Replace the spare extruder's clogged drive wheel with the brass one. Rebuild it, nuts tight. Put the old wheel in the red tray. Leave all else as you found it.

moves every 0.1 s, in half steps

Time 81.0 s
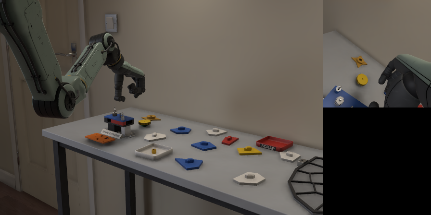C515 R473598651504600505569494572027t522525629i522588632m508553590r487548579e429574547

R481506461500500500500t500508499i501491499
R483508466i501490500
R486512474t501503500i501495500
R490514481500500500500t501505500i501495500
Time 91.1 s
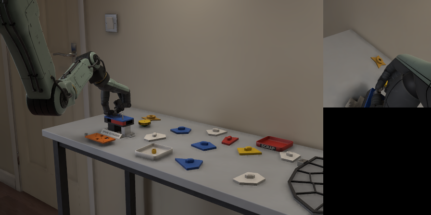C515 R459615663505600505568493573002t522539628i525568630m508553589r487549579e424572551

Rt500503499i500498498
Rt500503500i500497499m500500496r500500496
Rm500500496r500500497
Rm500500496r500500497
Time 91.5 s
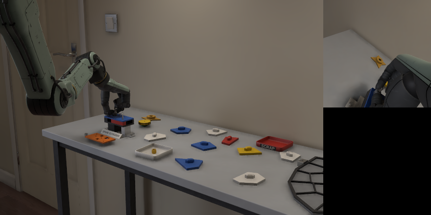C515 R459615663505600505568493573000t522540628i525568630m508552584r487549574e424572551

Rt500504499i500496499m500500496r500501497
R500498500i501496499m500500496r500501497
R500488500m500500496r500501497
R500480500t501505498i501495498m500501497r500501497
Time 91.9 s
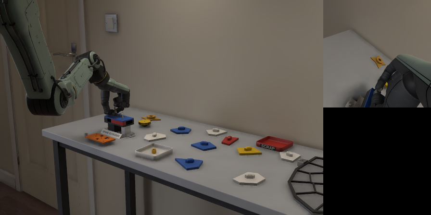C515 R459614663505600505568493573000t522541628i525568631m508552579r487550571e424572551

R500474500m500501498
R501474499
R500474500m500501498r500501499
R500472500
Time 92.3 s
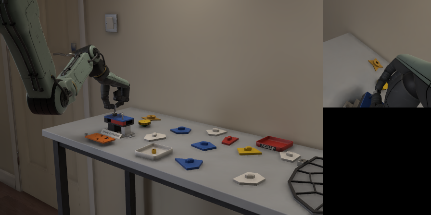C515 R459608663505600505568493573000t523541628i525567631m508553577r487551568e424572552

R497464503
R493456507
R476462524
R458476541
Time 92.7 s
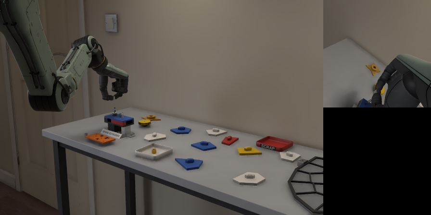C515 R457600666505600506568493573001t523541628i525567631m508554575r487551568e423570556

R454500545
R458526541
R466556532500502500500
R476582521
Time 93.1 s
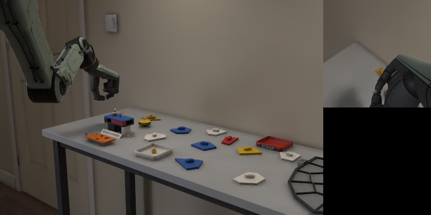C515 R448605675505600504569493572001t523541628i525567631m508554575r487551568e420566563

R487596512
R493596507
R497578503
R500558500
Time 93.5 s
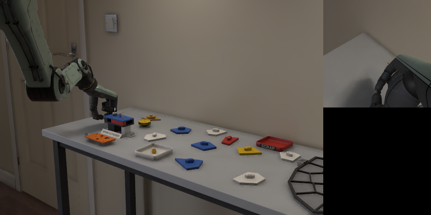C515 R445625677505600504569494572001t523541628i525567631m508554575r487551568e419565564

R501538499
R500524497
R500512500
R500504500
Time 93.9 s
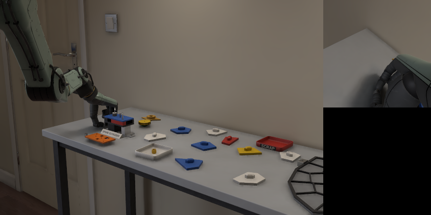C515 R445631677505600505569493572001t523541628i525567631m508554575r487551568e419565564

hold
hold
Rt500502499i500498499
Rt500501500i500499500
Rt500499500i500501500
